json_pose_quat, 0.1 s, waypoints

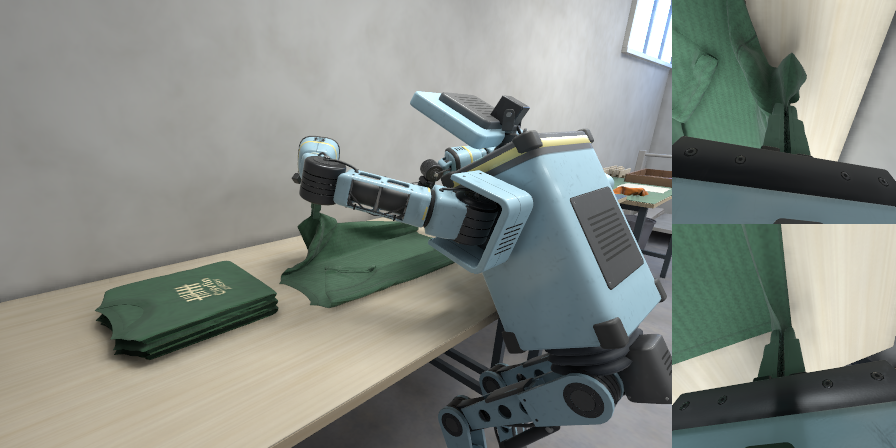R 582 -210 72, 26 -1 -96, 96 0 26, 4. L 609 277 159, 16 -1 -99, 97 -18 16, 3. Base. Camera -356 982 484, 74 -61 -29, -63 -78 2
{"right": {"position": [0.582, -0.210, 0.072], "rotation": [0.097, 0.701, 0.700, 0.091], "gripper": 0.004}, "left": {"position": [0.609, 0.277, 0.159], "rotation": [0.055, 0.765, 0.639, 0.059], "gripper": 0.003}, "base": [0.000, 0.000, 0.000]}

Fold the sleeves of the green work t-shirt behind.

{"right": {"position": [0.603, -0.210, 0.070], "rotation": [0.065, 0.705, 0.704, 0.059], "gripper": 0.002}, "left": {"position": [0.668, 0.277, 0.145], "rotation": [0.006, 0.807, 0.585, 0.074]}}
